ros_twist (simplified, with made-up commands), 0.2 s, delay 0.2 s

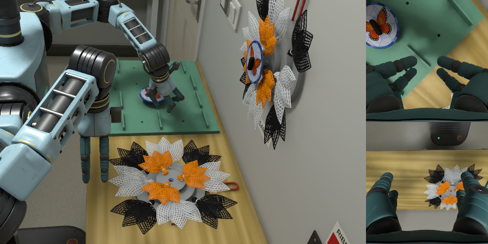R 249 -263 301, 0 0 -100, 0 100 0, 112, tips 19 -66 131, 19 66 131, -19 66 131, -19 -66 131. L 483 195 98, 25 22 -94, 68 -73 1, 28, tips 19 22 109, 19 -22 109, -19 -27 131, -19 27 131. Base. Camera 262 -923 926, 20 76 -62, 98 -16 11

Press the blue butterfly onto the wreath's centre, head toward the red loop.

right_twist: {linear: {x: 0.000, y: 0.002, z: 0.000}, angular: {x: 0.00, y: 0.00, z: 0.00}}
right_gripper: {position: 0.112}
right_thumb: {thumb_x: 0.000, thumb_y: 0.000, thumb_z: 0.000}
right_index: {index_x: 0.000, index_y: 0.000, index_z: 0.000}
right_middle: {middle_x: 0.000, middle_y: 0.000, middle_z: 0.000}
right_ring: {ring_x: 0.000, ring_y: 0.000, ring_z: 0.000}
left_twist: {linear: {x: -0.030, y: 0.231, z: 0.000}, angular: {x: -0.12, y: 0.09, z: 0.69}}
left_gripper: {position: 0.027}
left_thumb: {thumb_x: 0.000, thumb_y: 0.000, thumb_z: 0.000}
left_index: {index_x: 0.000, index_y: 0.000, index_z: 0.000}
left_middle: {middle_x: 0.000, middle_y: 0.000, middle_z: 0.000}
left_ring: {ring_x: 0.000, ring_y: 0.000, ring_z: 0.000}
cmd_vel: {linear: {x: 0.000, y: 0.000}, angular: {z: 0.00}}
